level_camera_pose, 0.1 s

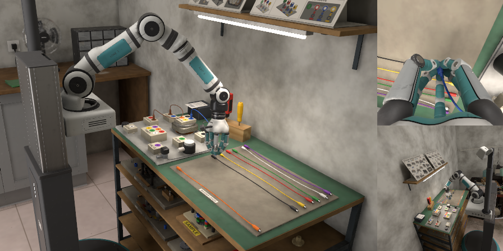R 139 741 1502, -3 98 -18, 17 18 97, 5, tips 0 -15 143, 11 -3 146, 6 7 144, -5 6 144, -10 -4 146. Base. Camera 817, 1 38 92, 100 -2 0
R535685626497598482517518597005t500500500i500500500m500500500r500500500l500500500 B500500500

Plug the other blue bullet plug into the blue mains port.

R533673631498598483523517596016t500519487i463511466m482474474r518474474l534513468
